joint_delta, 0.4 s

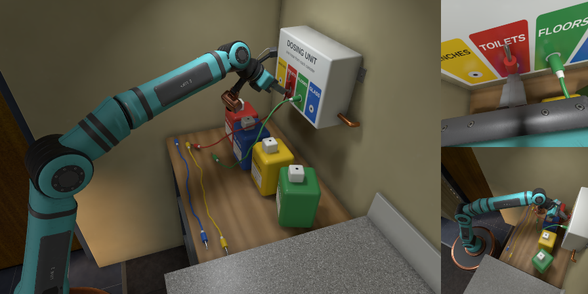R joints -8 18 64 -24 50 -148, 995 68 1159, 76 -21 -62, -27 -96 -1, 0. Camera 340 -596 1630, 41 67 -61, 84 -53 -2

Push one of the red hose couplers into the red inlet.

R501504494502501490513
